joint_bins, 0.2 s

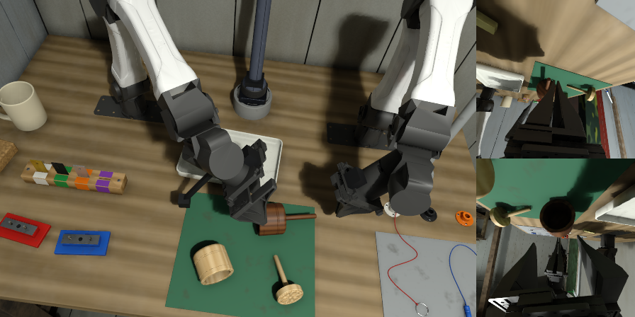R joints 40 11 111 19 54 -55, 347 38 89, 0 78 -62, -95 -20 -26, 75. L joints 7 -7 126 47 57 -67, 325 209 65, 14 -56 -82, 98 21 1, 4. Camera 704 7 741, -58 -3 -81, -11 99 5

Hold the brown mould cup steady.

128 128 129 126 128 128 255 129 128 128 128 128 128 13
